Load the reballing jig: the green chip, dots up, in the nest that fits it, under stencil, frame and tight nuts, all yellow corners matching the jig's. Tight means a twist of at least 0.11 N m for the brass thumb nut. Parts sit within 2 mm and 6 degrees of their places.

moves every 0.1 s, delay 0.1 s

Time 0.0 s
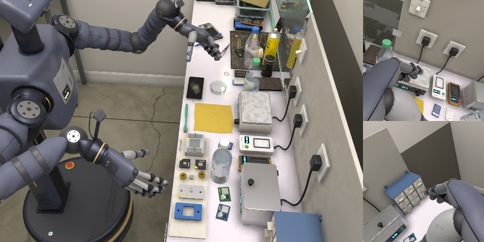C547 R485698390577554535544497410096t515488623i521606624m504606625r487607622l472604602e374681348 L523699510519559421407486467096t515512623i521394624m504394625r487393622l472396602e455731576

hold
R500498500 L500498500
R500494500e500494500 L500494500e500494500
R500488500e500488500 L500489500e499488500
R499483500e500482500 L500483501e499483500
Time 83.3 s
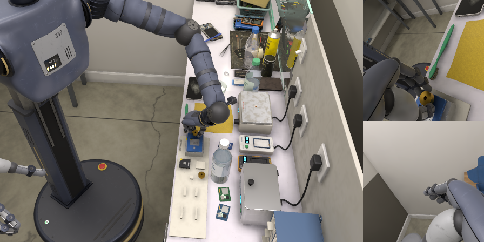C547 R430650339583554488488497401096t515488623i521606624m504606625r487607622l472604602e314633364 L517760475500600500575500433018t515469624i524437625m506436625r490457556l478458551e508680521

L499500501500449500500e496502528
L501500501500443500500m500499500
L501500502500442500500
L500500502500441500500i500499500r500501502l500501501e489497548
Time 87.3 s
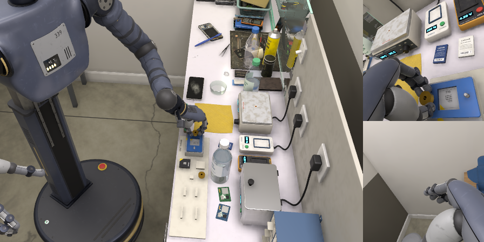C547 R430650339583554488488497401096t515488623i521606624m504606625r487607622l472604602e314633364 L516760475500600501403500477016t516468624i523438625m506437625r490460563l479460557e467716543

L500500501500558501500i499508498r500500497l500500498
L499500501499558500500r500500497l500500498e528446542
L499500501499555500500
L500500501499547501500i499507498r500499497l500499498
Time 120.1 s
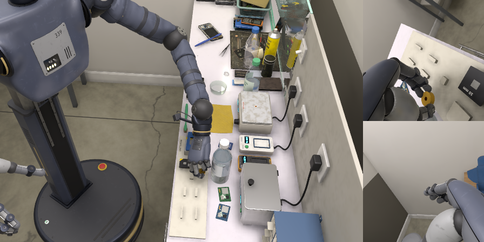C547 R430650339583554488488497401096t515488623i521606624m504606625r487607622l472604602e314633364 L521764434530594486541501591018t515470624i523437626m506438625r490459557l478460552e496695533

hold
L500495500
L500486500
L499480502500498500500
L496481506500494500500
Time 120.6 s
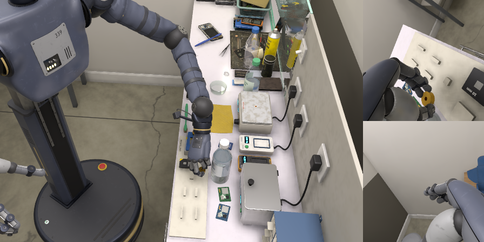C547 R430650339583554488488497401096t515488623i521606624m504606625r487607622l472604602e314633364 L521760434530594486541501591018t515470624i523437626m506438625r490458556l478459551e497694534

L493485511500486500500
L488490514500477501500
L485493517500470501500
L485496519500467501500t500490497i499506498r499499499
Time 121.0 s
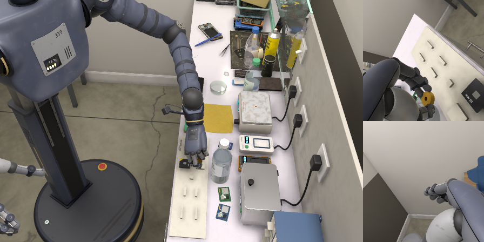C547 R430650339583554488488497401096t515488623i521606624m504606625r487607622l472604602e314633364 L517755439531595494517501599018t515470624i523437626m506438625r490458556l478459551e495694541

L488498520500465500500t500488497
L492499520500465500500t500487496i499507498m500506498
L495500520500465500500
L499501519500465500500
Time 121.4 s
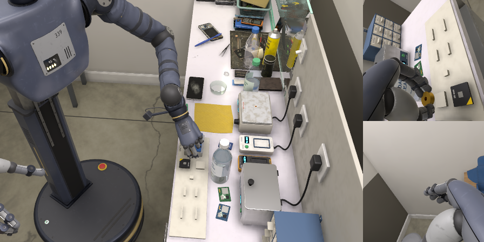C547 R430650339583554488488497401096t515488623i521606624m504606625r487607622l472604602e314633364 L513754448530595509466501594017t514470624i523437625m506438625r489457556l478458551e484703546

L502502519500465501500
L504503519500465501500
L505505515501469500500
L505508509501475500500
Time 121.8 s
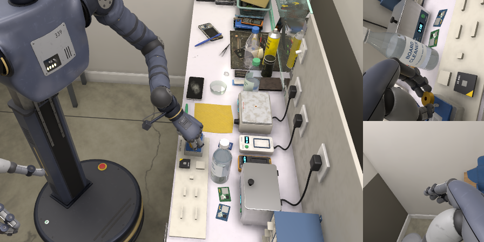C547 R430650339583554488488497401096t515488623i521606624m504606625r487607622l472604602e314633364 L513754457520596521424502565017t514469624i523437625m506437625r489457556l478458551e474712543

L503508505501483500500
hold
L500502500t501490497i499506498
L500501500500500500500t501492498i500505499m500505498
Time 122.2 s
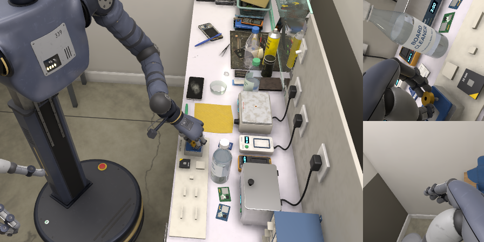C547 R430650339583554488488497401096t515488623i521606624m504606625r487607622l472604602e314633364 L514757459516595526413501549017t514469624i523437625m506437625r489457556l478458551e470716538

L500500500
Lm500504498
L500500499
L500502499501500499500
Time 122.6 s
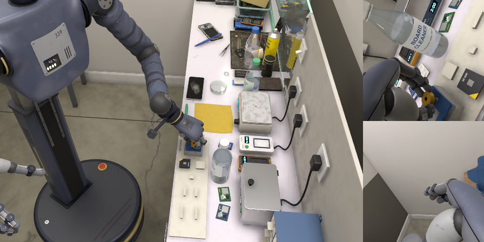C547 R430650339583554488488497401096t515488623i521606624m504606625r487607622l472604602e314633364 L514757459516595526413501549018t515470624i524437626m506437625r489457556l478458551e469716538

L499503499501500498500
L499503500
L500503500
L500503500
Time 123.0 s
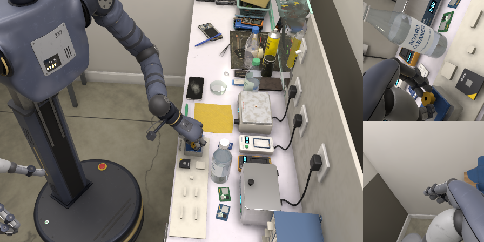C547 R430650339583554488488497401096t515488623i521606624m504606625r487607622l472604602e314633364 L514758459517595527413502549018t515470624i524437626m506437625r489457556l478458551e469717537

L500503500
L500503501
L500502500
L500502500
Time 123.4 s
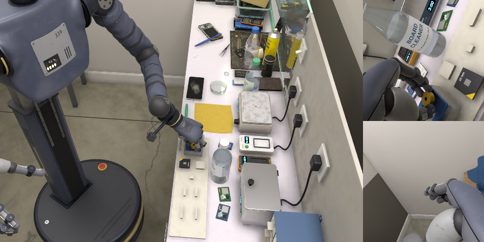C547 R430650339583554488488497401096t515488623i521606624m504606625r487607622l472604602e314633364 L514759459517595527413502549018t515470624i524437626m506437625r489457556l478458551e469717537

Lt502491498
hold
Lt502488497i498505498m500505498
Lt502487496i498506498m500506498
Lt503486496
L499501500500505500500t503482494i499508497m499508497
L499501501500515500500t503481494i499509497
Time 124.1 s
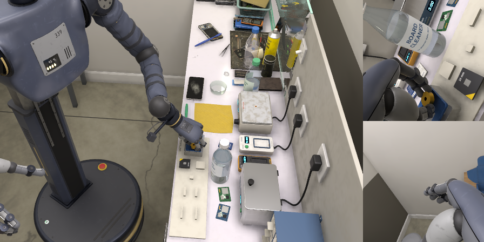C547 R430650339583554488488497401096t515488623i521606624m504606625r487607622l472604602e314633364 L514760459518595527413503549017t515470624i523438625m507438625r489457556l478458551e469717537

L499501501500527501500
L499501502500538501500m500508497e523470538
L498501502500545500500
L499501502499547500500
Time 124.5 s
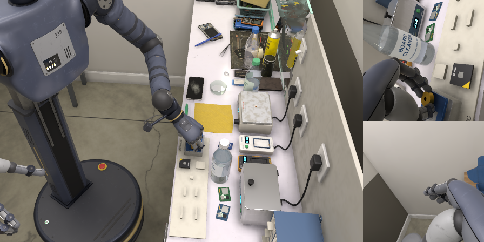C547 R430650339583554488488497401096t515488623i521606624m504606625r487607622l472604602e314633364 L514760459526595519436502577017t515469624i523438625m505438625r489457556l478458551e474709548

L499501502499544501500
L499501502500539501500
L499501502500535501500
L500501502499531501500
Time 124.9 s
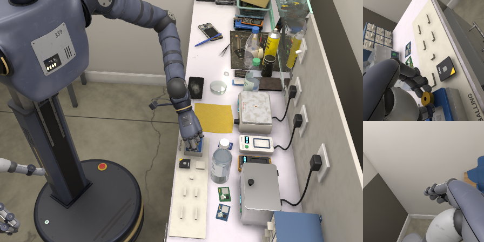C547 R430650339583554488488497401096t515488623i521606624m504606625r487607622l472604602e314633364 L514760459532595500496501600017t515469624i523438625m506438625r489457556l478458551e487692559

L500501502499528501500
L500501502500526501500
L501502502501526501500
L501501501501528500500
